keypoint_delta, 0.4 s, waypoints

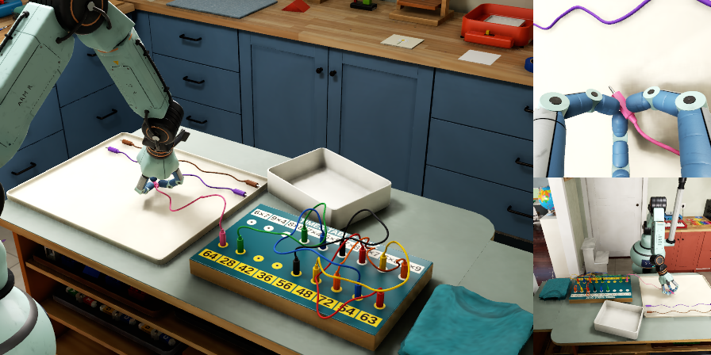R -282 840 1468, -21 87 45, 38 50 -78, 10, tips 0 -12 129, 13 6 131, -12 4 131. Base. Camera 1669, -1 49 87, 100 2 0

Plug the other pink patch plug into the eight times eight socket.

R500499500503505491495495507t500500500i490498493m510502494 B500500500
